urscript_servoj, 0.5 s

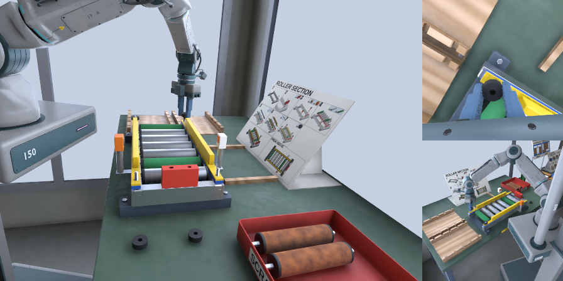R joints -15 58 55 95 -55 57 -151, 410 427 108, -1 1 -100, 86 -51 -1, 27. Torso joints 571. Base. Camera 601 -544 367, -7 94 -34, 99 11 9
servoj([-0.2561, 1.0180, 0.9649, 1.6524, -0.9581, 1.0025, -2.6288])
rq_move(192)
set_torso([0.571])
set_base([0.000, 0.000, 0.0000])

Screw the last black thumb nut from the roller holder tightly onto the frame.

servoj([-0.2455, 1.0512, 0.9938, 1.6461, -0.9981, 1.0268, -2.8506])
rq_move(205)
set_base([0.000, 0.000, -0.0004])
